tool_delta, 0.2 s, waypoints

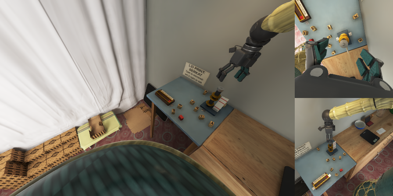R 457 328 455, 0 100 0, 100 0 0, 91. Camera 598, 0 74 68, 100 0 0

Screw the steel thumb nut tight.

R500499490500500500521
